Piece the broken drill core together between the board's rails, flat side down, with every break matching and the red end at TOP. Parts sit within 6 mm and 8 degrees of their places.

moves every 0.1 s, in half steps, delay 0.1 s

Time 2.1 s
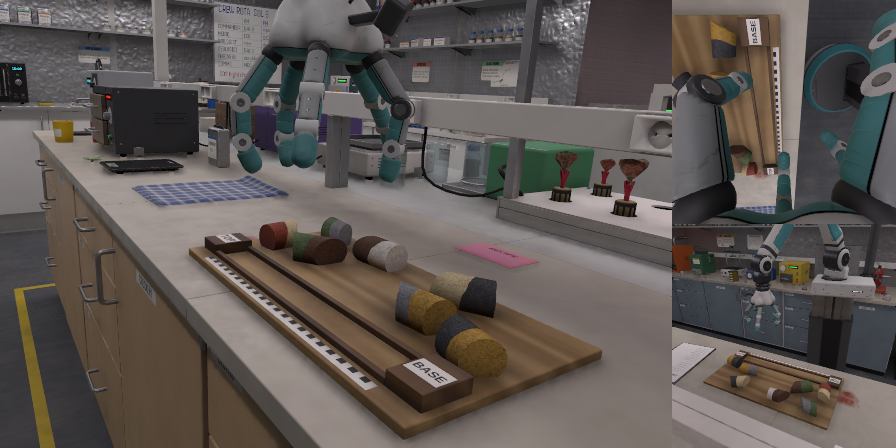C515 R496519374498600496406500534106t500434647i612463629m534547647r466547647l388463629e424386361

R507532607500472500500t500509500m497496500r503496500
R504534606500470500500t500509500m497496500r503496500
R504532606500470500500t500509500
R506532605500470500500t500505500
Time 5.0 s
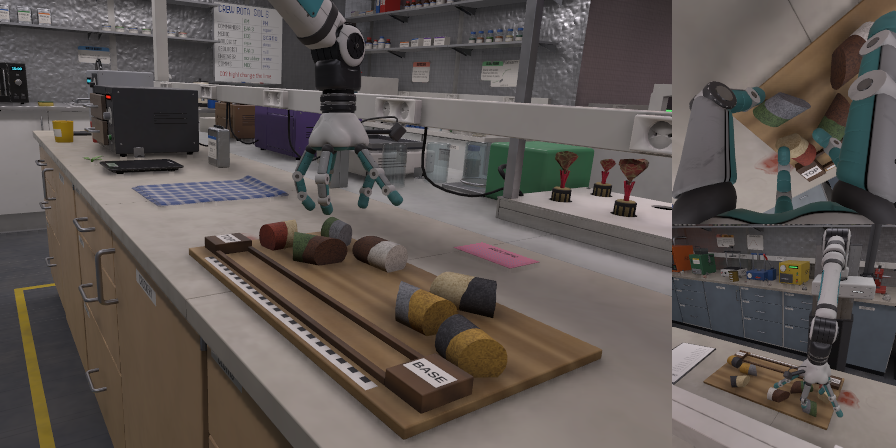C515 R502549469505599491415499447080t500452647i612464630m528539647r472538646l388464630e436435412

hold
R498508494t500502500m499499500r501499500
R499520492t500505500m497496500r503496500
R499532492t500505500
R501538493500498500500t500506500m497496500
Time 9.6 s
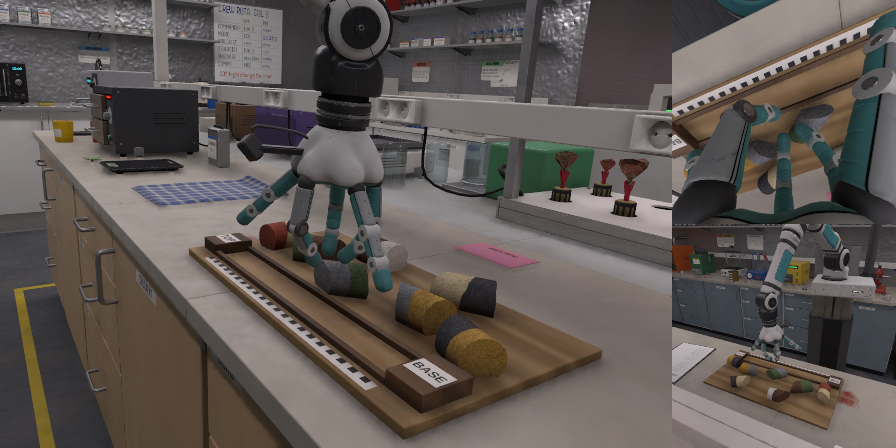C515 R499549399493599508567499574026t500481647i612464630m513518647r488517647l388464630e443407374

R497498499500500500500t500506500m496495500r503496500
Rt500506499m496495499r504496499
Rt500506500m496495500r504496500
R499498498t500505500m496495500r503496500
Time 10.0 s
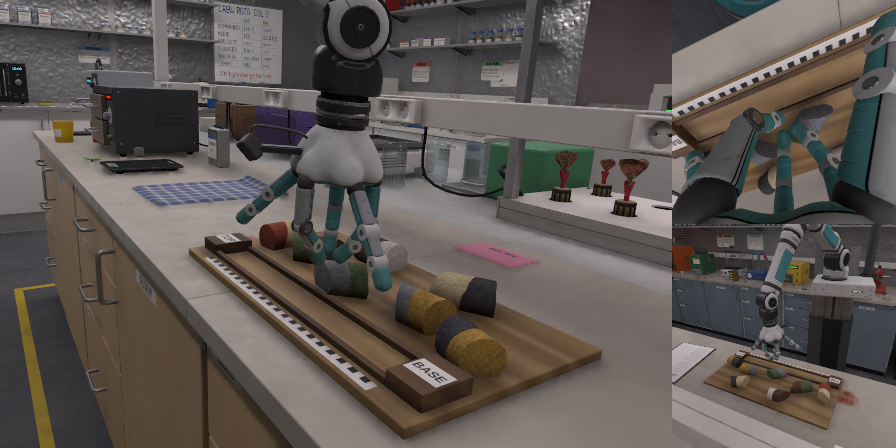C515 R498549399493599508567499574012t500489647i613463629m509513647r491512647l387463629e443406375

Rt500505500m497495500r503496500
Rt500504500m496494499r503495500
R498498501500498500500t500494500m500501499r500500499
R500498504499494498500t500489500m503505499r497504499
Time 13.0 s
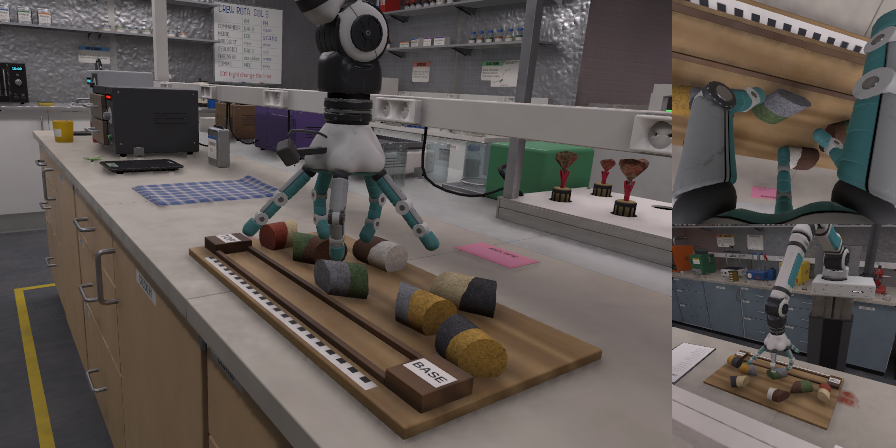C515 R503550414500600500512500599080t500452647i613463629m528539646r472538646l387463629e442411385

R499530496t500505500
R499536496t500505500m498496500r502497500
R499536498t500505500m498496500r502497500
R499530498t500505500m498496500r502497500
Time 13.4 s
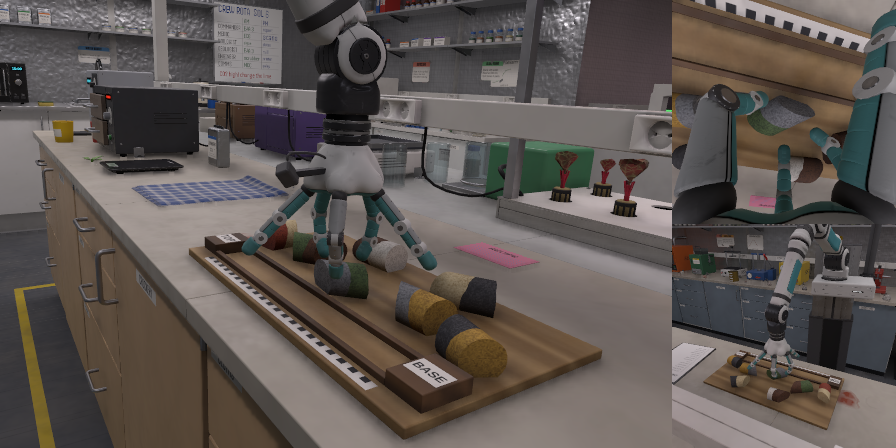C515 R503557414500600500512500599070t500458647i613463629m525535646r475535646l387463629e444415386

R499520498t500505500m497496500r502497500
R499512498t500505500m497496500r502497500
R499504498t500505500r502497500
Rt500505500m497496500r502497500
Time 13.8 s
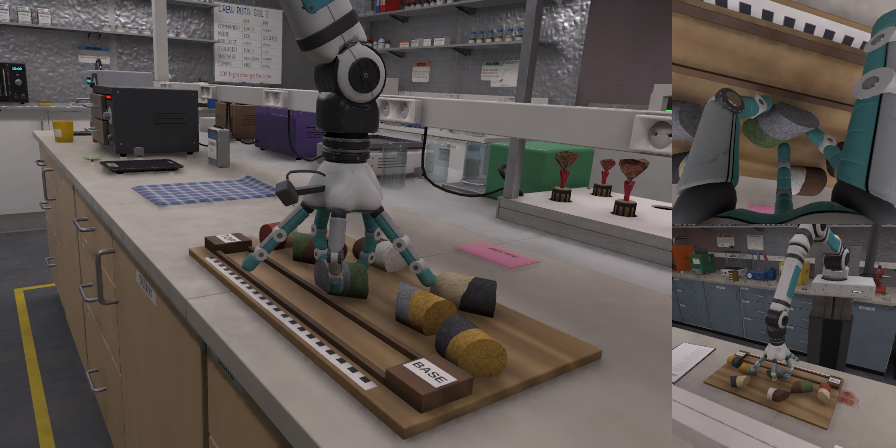C515 R503561414500600500512500599059t500464647i613463629m522530646r477532646l387463629e446418386

R497498499500502500500t500500499r502497501
Rt500499500m497496501r502497501
Rm500501500r502497500
Rm501501500r503496500
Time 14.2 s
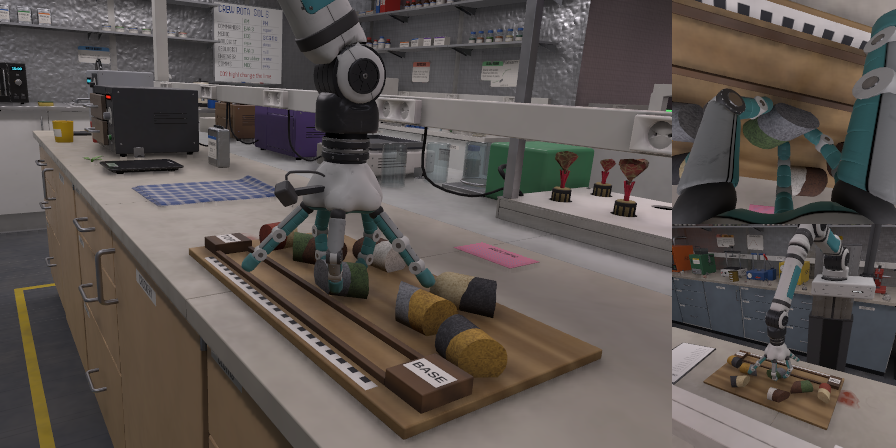C515 R503561414500600500513500599054t500465647i613463629m520527647r479529647l387463629e446418387

Rr503495500
Rr503496500
Rr503496500
Rt500505498m497496498r502497498
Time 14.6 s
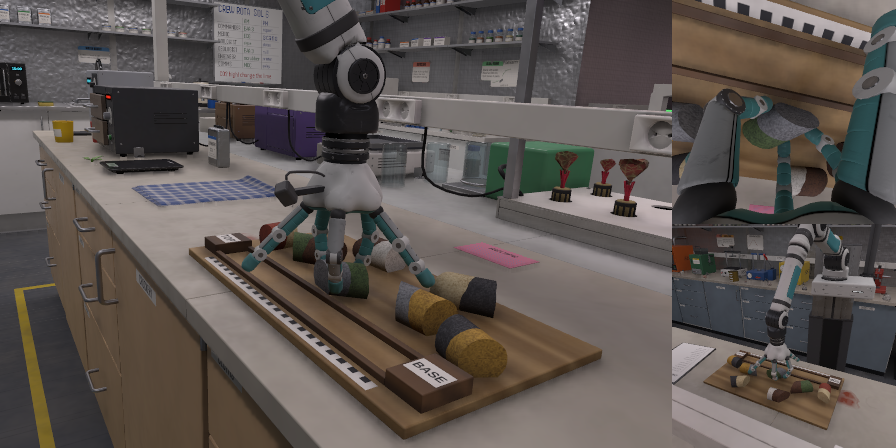C515 R503561414500600500513500599052t500464647i613463629m521529647r482525647l387463629e446418387

Rt500515495i497501503m492489496r507491495l503501503
Rt500523490i494502505m488484492r511485491l506502505
R499496498t500524489m489484492r511483490
R499486498i494502505r510481490l506502505
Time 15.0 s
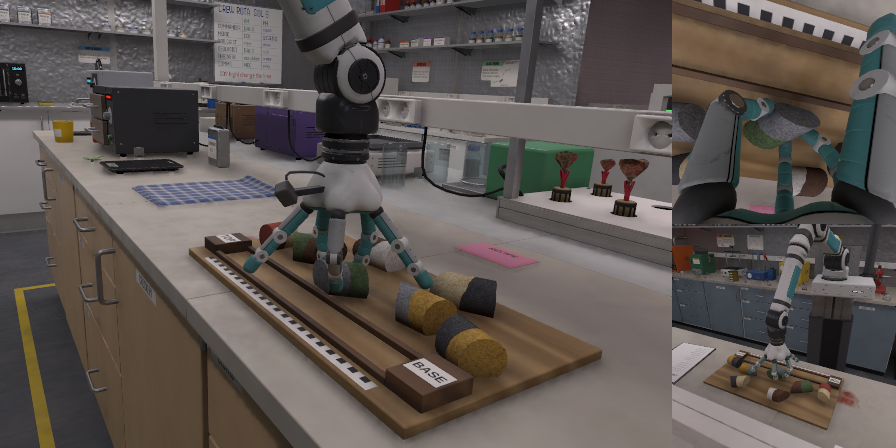C515 R503561414500600500513500599044t500468646i609465633m516525645r485524646l391465633e446418387

R499472498t500523489i494502505m493485493r509480490l506502505
R498454490502510499500i494502505r508480490l506502505
R493446477500526500500i494502504m494485493l506502504
R491454456500550500500i495502504r507480490l505502504
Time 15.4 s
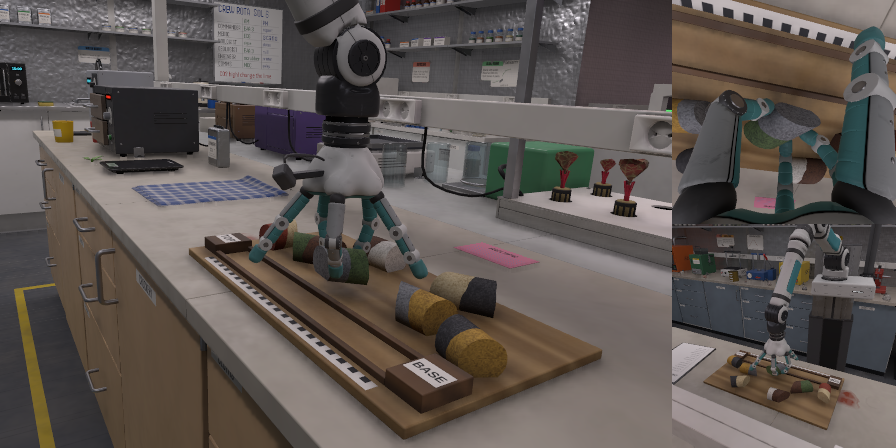C515 R503555413500600500519500598043t500468646i602467638m515525645r486524646l398467638e445414385

R487468441500570500500
R485484431500580500500i496501503m495484493r506479490l504501503
R486494432500578500500i499500500l501500500
R489498446498560501500
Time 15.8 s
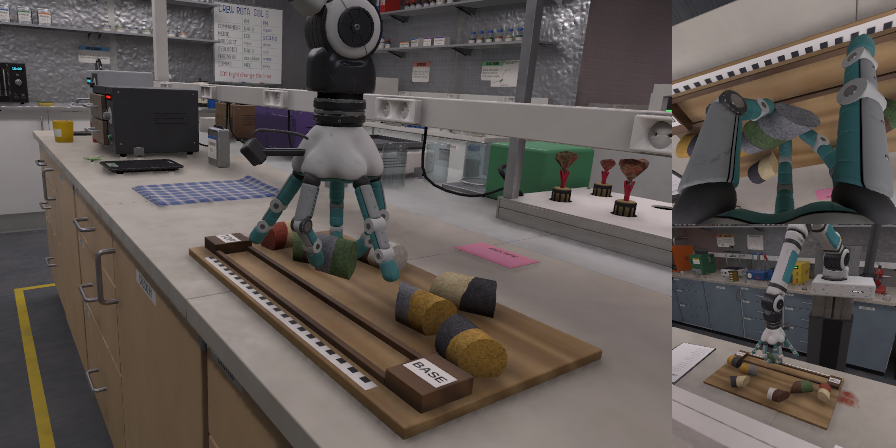C515 R500550400500600500565500576043t500468646i598468641m515524645r485523646l402468641e442406378

R493496466498538501500
R496498484500518500500t500524488i504499497m496484493r506479490l496499498
R496498495500506500500
hold
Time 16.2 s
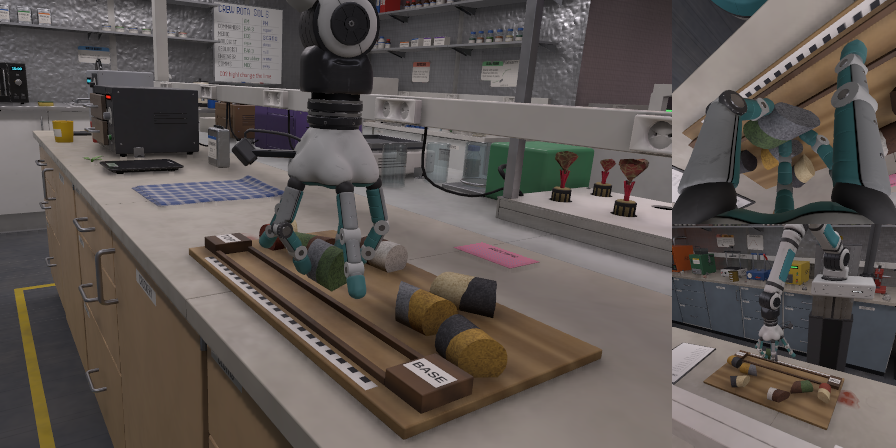C515 R499550394500600500582500557043t500468646i594469644m515524645r485523646l404469643e442405375

Rm497484493r505478490
Rm497484494l501500500
hold
Rm498484494r504478490l502501501
Rl504501502
hold
Rm499484494l504501502
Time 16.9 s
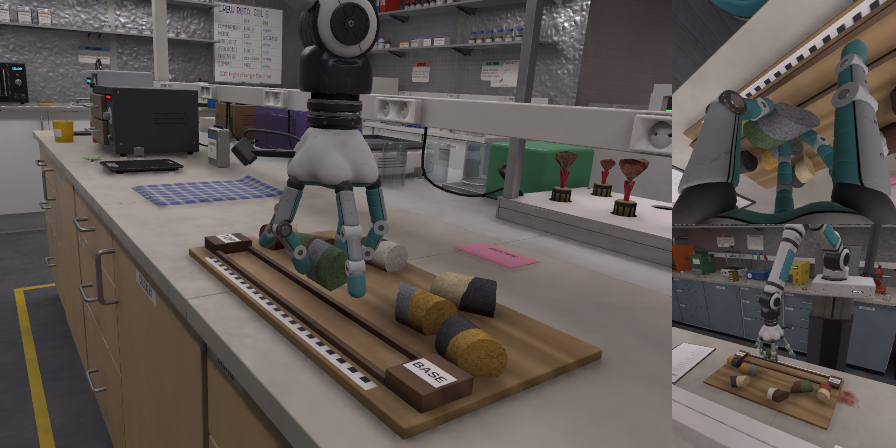C515 R499550394500600500582500557043t500467646i595469643m515524645r485523646l404469642e442405375

R499498498r503478490l504501502
R499506498502500499500
R499516496504500499500m500484494r503478491l503501501
R497528497
R497534499i505498497l502501501
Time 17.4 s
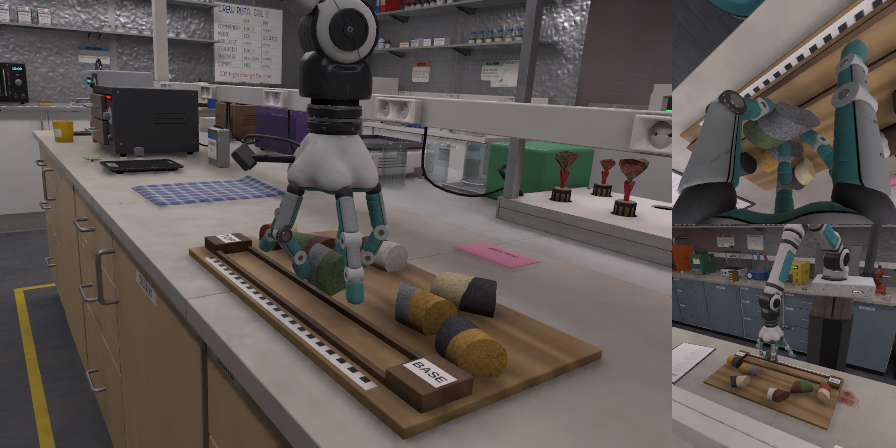C515 R499552394500600501582499557043t500467646i595469643m515524645r484523646l409470644e443406374

R497532499
R499526498
R499516498m501484495r502478490
R497510499
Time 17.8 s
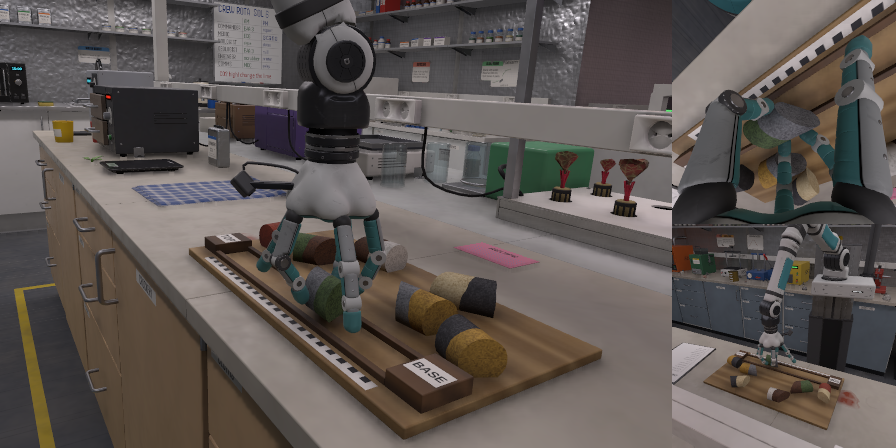C515 R499559394500600501582499557043t500467646i598468641m515524645r484523646l411471645e446411375

R497506499
R498504501
R500500500
Rm502484495r501478491
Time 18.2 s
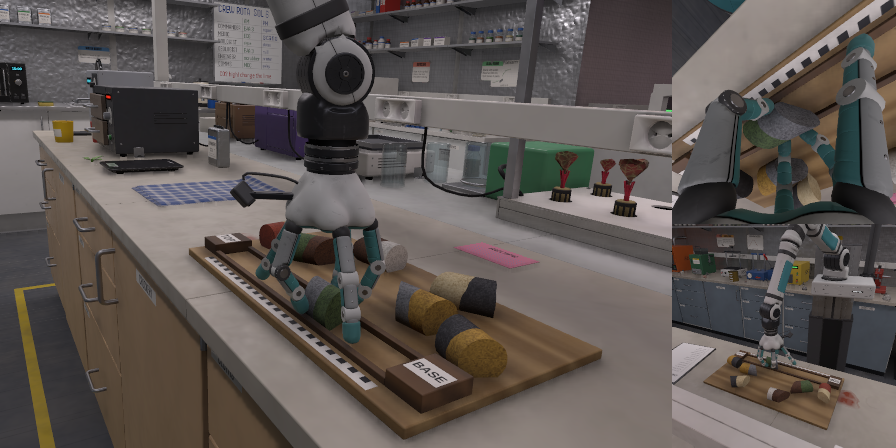C515 R499561394501600501582499557043t500467646i599468641m516524645r484523646l411471645e447412376

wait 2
Rt500513495m499493498r503490496
Rt500499500i501500500m499500500r500499500
R497498499m501500500r499500500
R497496499t500499500m501500500r499500500
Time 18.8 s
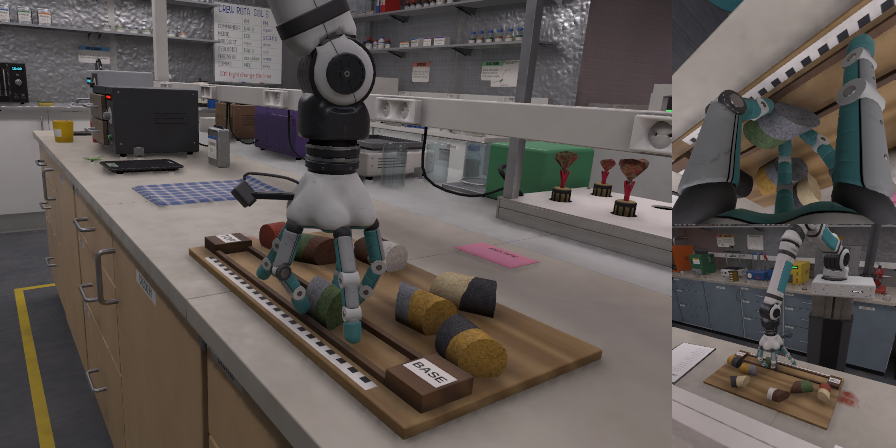C515 R499561394500600501582499557044t500467646i599468641m516525645r485524646l411471645e447412376

R497486499m502500500
R498472501502498499500t500499500i499500501m502501500r499500500
R498458512500496500500t500496500i500500501m504504500r496504500l498499499
R495450526500492500500t500492500i507498495m506507501r492509500l488496493
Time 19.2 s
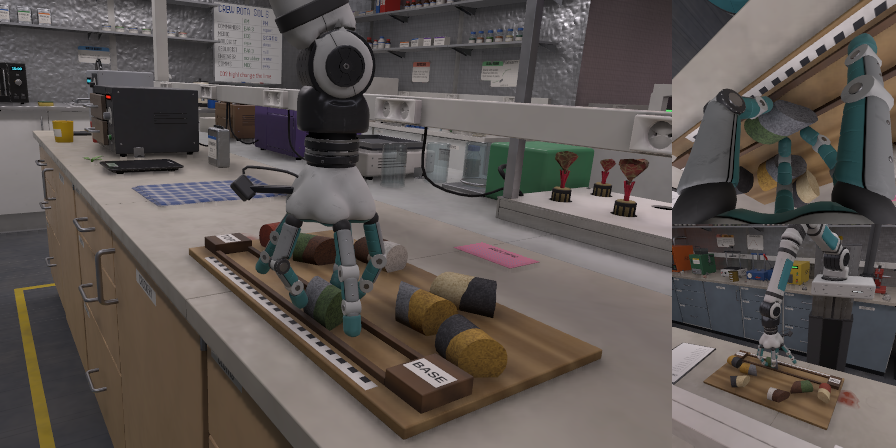C515 R499559394501600502582498558047t500465647i599468640m517526646r484524647l411471645e446410375

R491458553500484500500t500489500m508510501r491511500l485495491
R486470579500476500500i511496491m507508501r492510500l485495490
R487484600498470501500t500496500m505506500l488496491
R487494611498468501500i507498494m503503500l490497492
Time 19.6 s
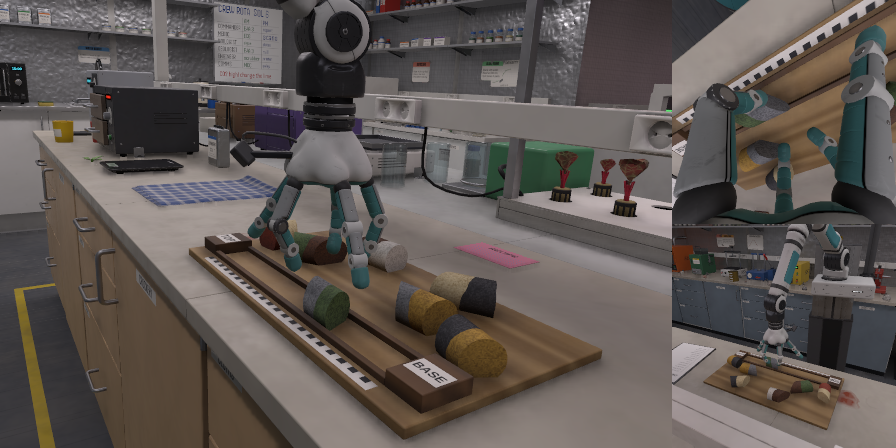C515 R498551402500600502576499565067t500456647i604466637m523533646r476533647l400467639e441406380

R484500614500466500500i504499496r499501500
R485500612500466500500
R485498603500468500500
R487498591500472500500i503499497
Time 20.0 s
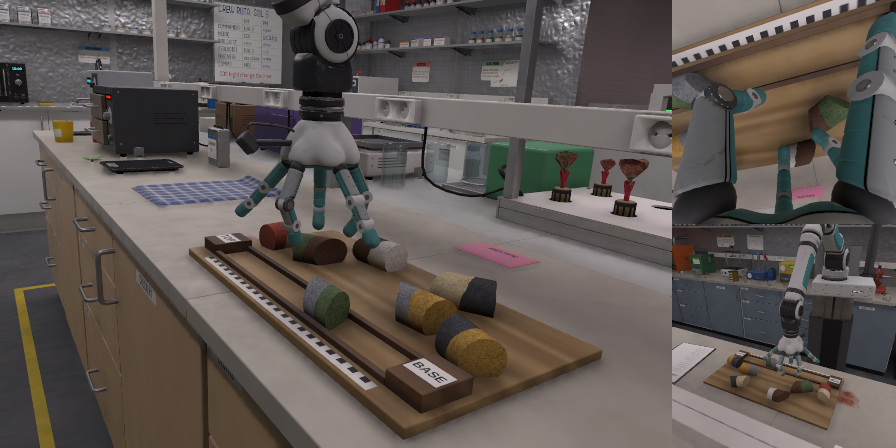C515 R494550429500600500556500583076t500454647i611464631m527537647r473537647l388464630e438410392

R490498567502480499500
R493498542502488499500l499500499
R496498517
hold
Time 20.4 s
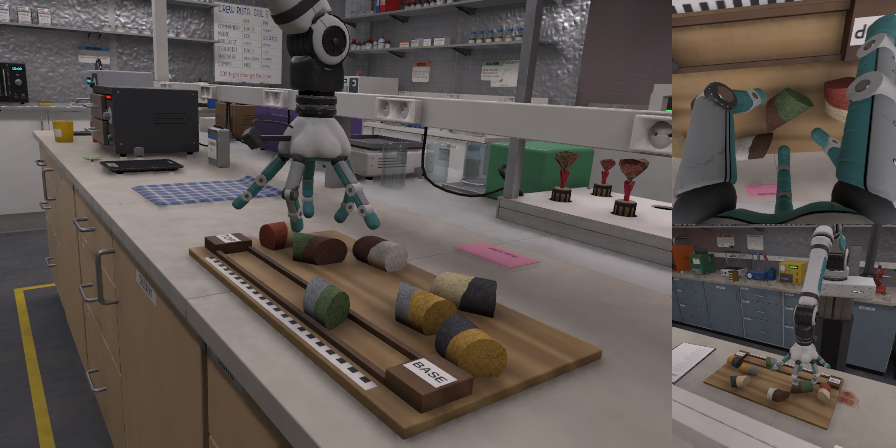C515 R492550445500600500542500591076t500454647i611464631m527537647r473537647l388464630e435415400

hold
hold
hold
R500508496t500504500i502499498m498497500r502497500
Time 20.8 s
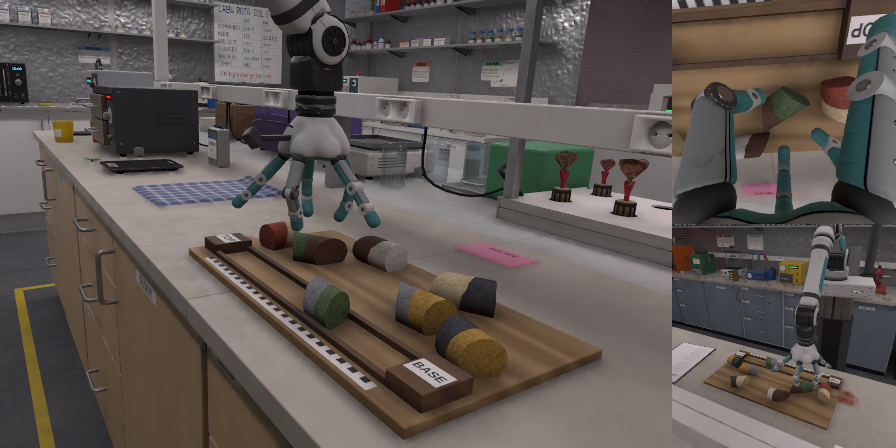C515 R492550446500600500541500591076t500454647i611464631m527537647r473537647l387464629e435415400

R500520494t500505500m497496500r503496500
R500530494500498500500t500505500r503496500
R500536496t500505500m497496500r503496500
R500536496t500505500m497496500r503496500
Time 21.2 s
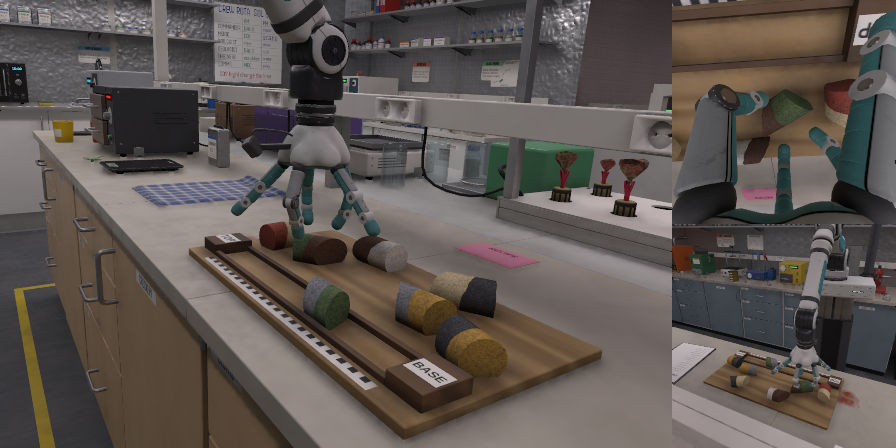C515 R492554445500600500541500591068t500458647i612464630m524534647r475534647l387464629e437417401

R501530497t500505500m497496500r503496500
R499520498t500505500m497496500r503496500
R499512498t500505500m497496500r503496500
Rt500505500m497496500r503496500
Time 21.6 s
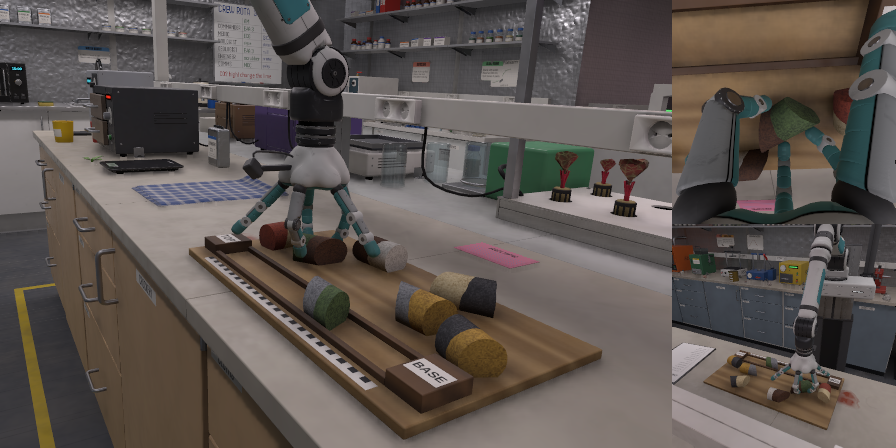C515 R492561445500600500540500591057t500464647i612463630m521530647r478530647l387464629e439422402

Rt500505500m497496500r503496500
Rt500500499m500499500r503495500
Rt500509496i499500500m496494497r504494497l502500502
Rt500518492i497501503m491487494r509487494l506502505
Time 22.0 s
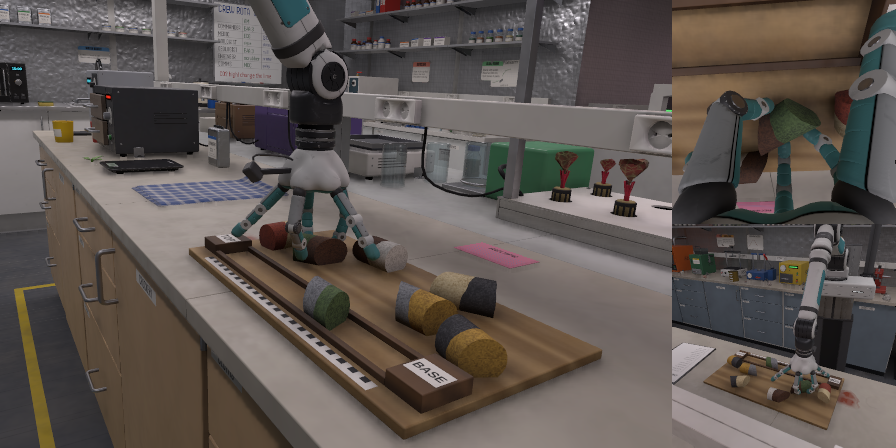C515 R492561445500600500540500591050t500467647i612463630m519527647r481527647l387464629e439422402

Rt500525488i494502505m488483491r512483490
Ri494502505r510483491l506502505
R499498498t500524488i494502505m491483492l506502505
Ri494502505m493482492r507482492l506502505
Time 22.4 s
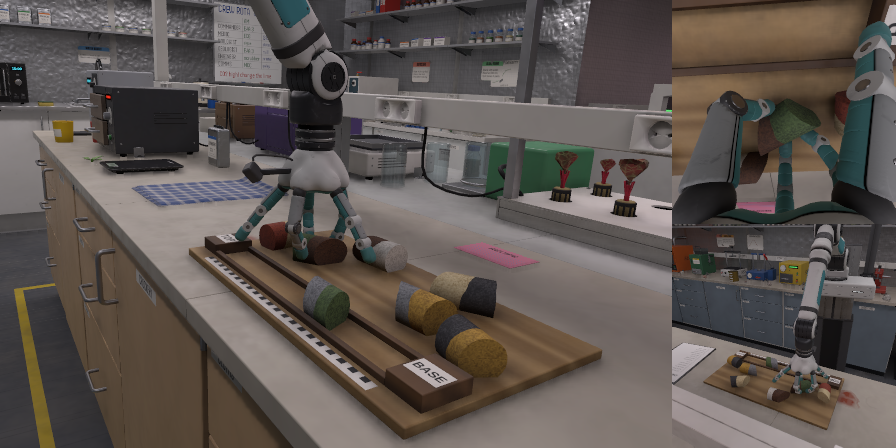C515 R492561445500600500540500591045t500469646i605466636m515526646r484525646l393466634e439423402

Ri494502504l506502504
R499496496i497501502m494482492l506502504
R499488496i498501501r506482492l507502504
R500474496i497501502l507502504
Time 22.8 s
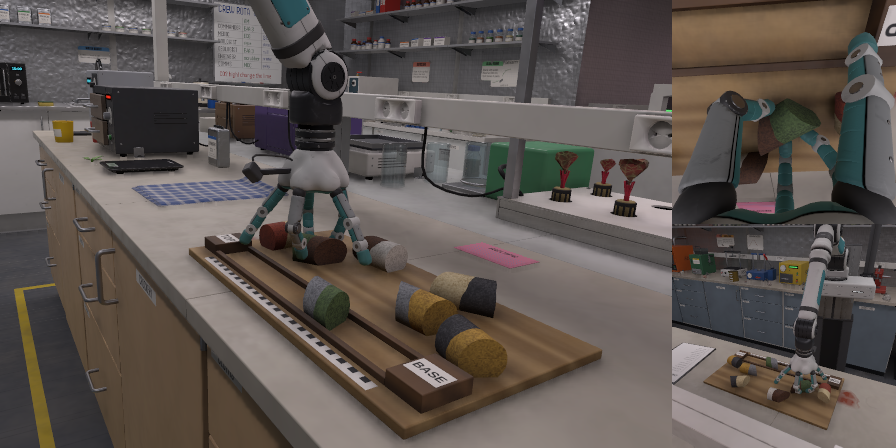C515 R492561445500600500540500591044t500469646i599467640m516525646r484525646l401468640e439422402

R501458491500502500500i496501502m494482492l507502504
R503446481500506500500i496501502m495481492r505481492l506502503
R510450459500510500500
R513464436500514500500i496501502l504501502
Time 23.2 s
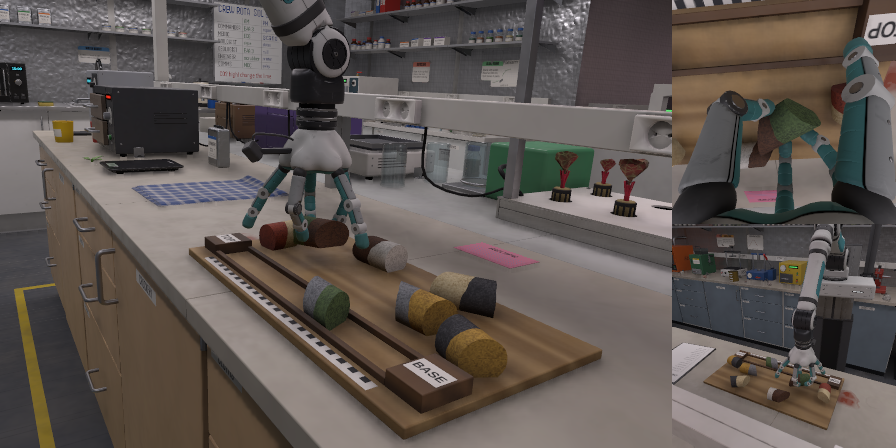C515 R493553442500600500543500590044t500469646i595469642m516525646r484525646l408470644e437417400

R518482415500520500500
R521492403500524500500i496502502m496481492r504481492
R524498398500526500500
R524496400500526500500
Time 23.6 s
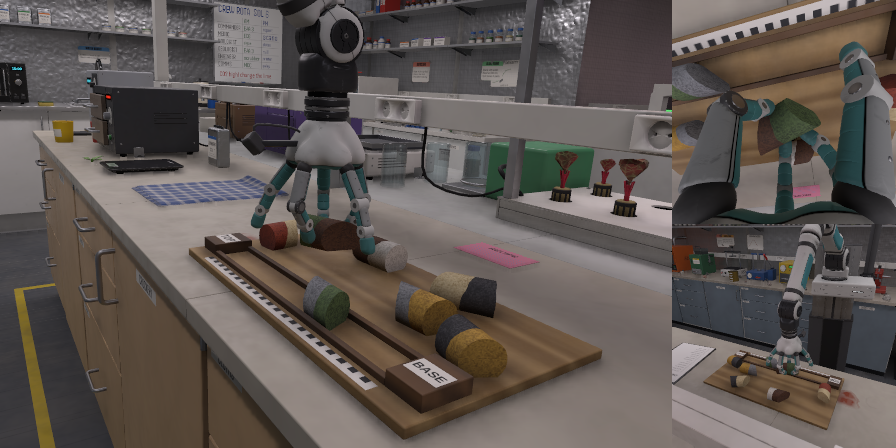C515 R497550424500600500557500582044t500469646i592470644m516525646r484525646l411471645e439410391

R522498400500526500500i498501501m497480492r503480492
R522498399500524500500
R522496399498524501500
R522496400498524501500
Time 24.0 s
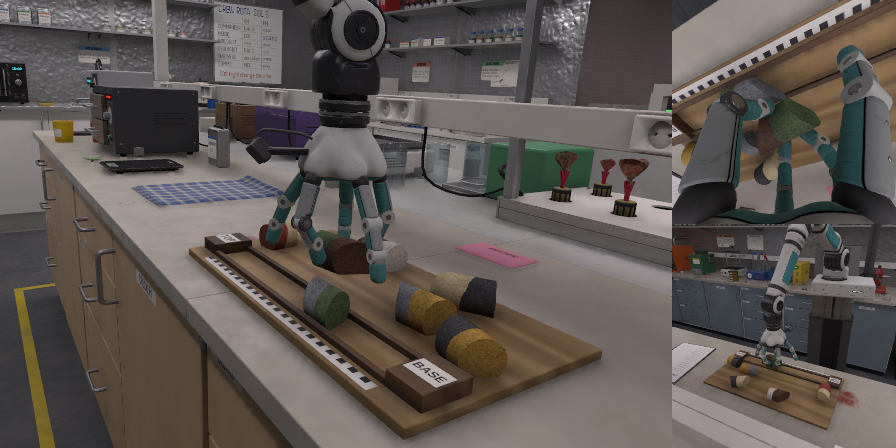C515 R503550402500600501571500570044t500468646i590471645m516525646r484525646l411471645e442408380

R519496408500524500500
R517498418499522498500
R512498439497514499500m498480492r502480492
R507496463498508501500
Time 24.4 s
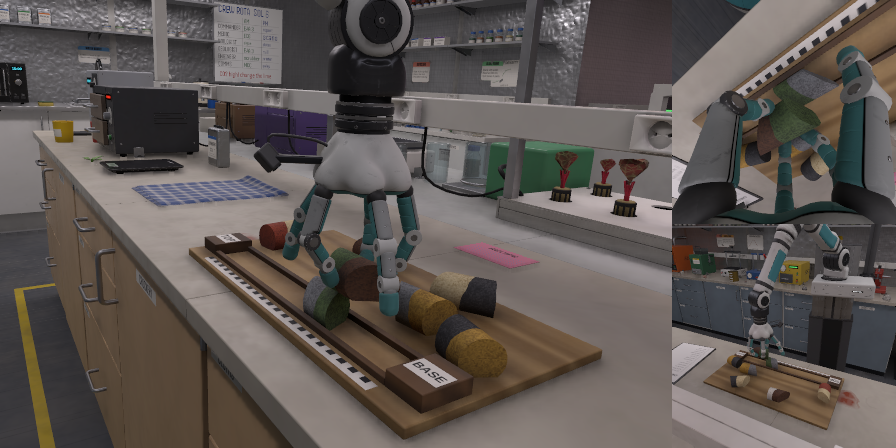C515 R507550383500600500582500557044t500468646i590471645m516525646r484524646l411471645e445407369

R502496484500504500500
hold
Rm499480492r501480492
hold
hold
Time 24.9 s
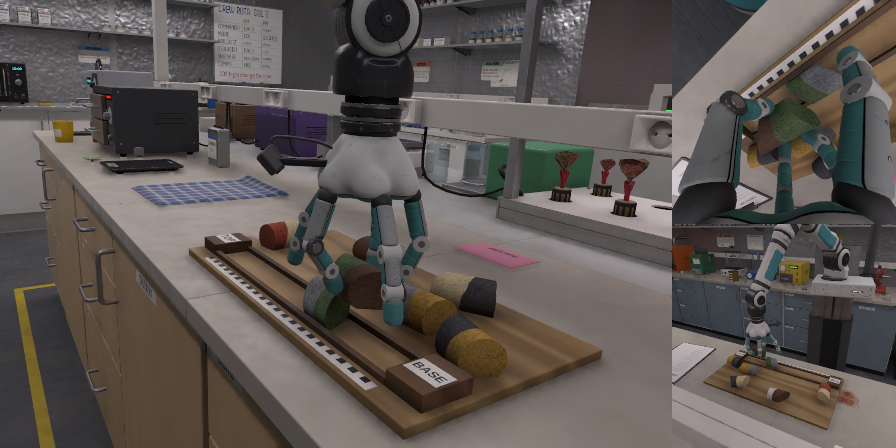C515 R508550380500600500583500555044t500468646i590471645m516524646r484524646l411471645e446407367

hold
Rm500480492r500480492l491497495
Rl490497494
Rl490497494
Rl491497494
Rl491497493
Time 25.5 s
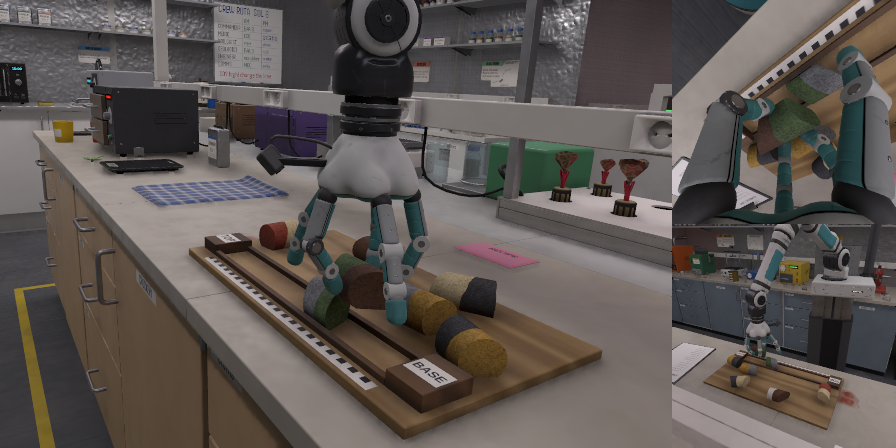C515 R508550380500600500583500555044t500468646i590471645m517524646r483524646l403468641e446407367

Rl491497493
Rl492497493
Rl493498494
hold
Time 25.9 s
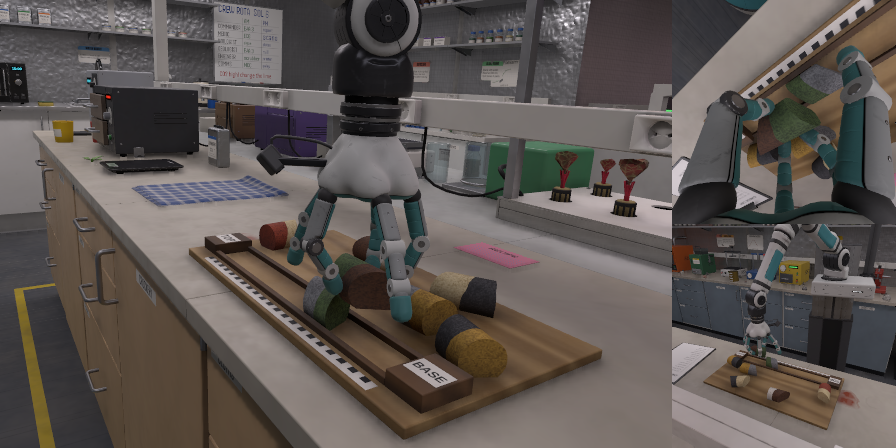C515 R508550380500600500583500555044t500468646i590471645m517524646r483524646l393465633e446407367

hold
R497506499
R497516499
R497526499
